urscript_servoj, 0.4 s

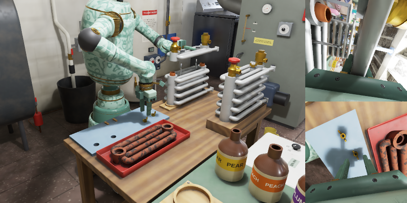R joints 88 94 -117 126 -133 70 -24, 287 -425 75, -1 0 -100, 68 -73 0, 42. L joints 56 29 -76 117 -18 -47 2, 522 -47 290, 76 -65 3, -2 1 100, 23. Torso joints 295. Base. Camera 414 -1513 631, -8 91 -42, 100 9 2
servoj([1.5418, 1.6379, -2.0446, 2.1968, -2.3247, 1.2298, -0.4169]) # right
rq_move(158) # right
servoj([0.9773, 0.5022, -1.3299, 2.0374, -0.3116, -0.8264, 0.0282]) # left
rq_move(202) # left
set_torso([0.295])
set_base([0.000, 0.000, 0.0000])

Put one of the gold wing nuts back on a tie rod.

servoj([1.5394, 1.6405, -2.0475, 2.2010, -2.3304, 1.2255, -0.4110]) # right
servoj([0.9831, 0.3778, -1.3427, 1.9676, -0.3310, -0.8557, 0.0181]) # left
rq_move(255) # left
set_torso([0.296])
set_base([0.000, 0.000, -0.0004])
